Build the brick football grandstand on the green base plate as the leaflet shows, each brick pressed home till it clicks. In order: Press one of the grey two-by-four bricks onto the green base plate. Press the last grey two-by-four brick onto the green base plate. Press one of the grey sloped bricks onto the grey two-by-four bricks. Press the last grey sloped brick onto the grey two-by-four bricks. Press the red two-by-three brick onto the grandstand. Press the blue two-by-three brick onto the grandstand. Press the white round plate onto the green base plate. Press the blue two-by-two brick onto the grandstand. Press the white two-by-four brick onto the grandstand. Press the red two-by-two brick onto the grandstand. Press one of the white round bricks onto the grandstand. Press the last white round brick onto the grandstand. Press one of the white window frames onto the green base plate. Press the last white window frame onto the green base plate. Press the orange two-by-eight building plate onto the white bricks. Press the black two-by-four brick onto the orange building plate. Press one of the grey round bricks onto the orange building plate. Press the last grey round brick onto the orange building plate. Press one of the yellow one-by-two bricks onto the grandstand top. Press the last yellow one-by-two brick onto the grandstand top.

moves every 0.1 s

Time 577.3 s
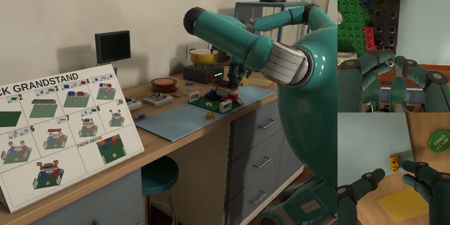C522 R600608649500600499444500583025t500478645i512520647m488520647e672532643 L577601584500600500569500572003t500509644i512491645m488488646e527529530

L500505499
L500507499
L500508500
hold
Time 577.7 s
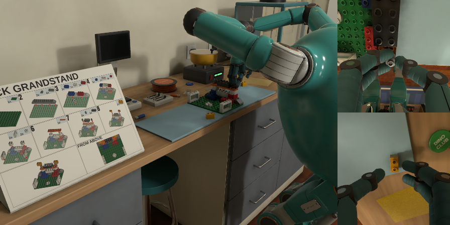C522 R600607649500600500444500583025t500478645i512520647m488520647e672532643 L577602584500600500569500572003t500509644i512491645m488488645e526530530

hold
hold
R500507501 L500503499t500495498i500503499m500506498
R500514501501500500500 L500500499t500501500i500501500m500501500
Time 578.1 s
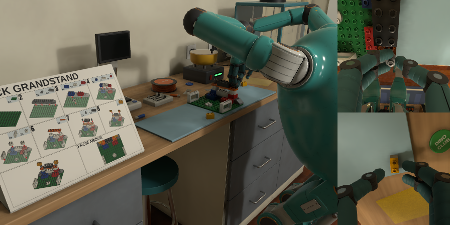C522 R600610649500600500444500583025t500478645i512520647m488520647e672532643 L577602583500600500569500572003t500510644i512491645m488488646e526530530

R500519501 Lt500501500i500499500m500499500
R500520500t500504500i500496500m500496500 Lt500502500i500497500m500497500
R500516500i500495500m500495500 Lt500503500i500496500m500496500
R500510500t500504500i500495500m500495500 Lt500508500i500491501m500493500
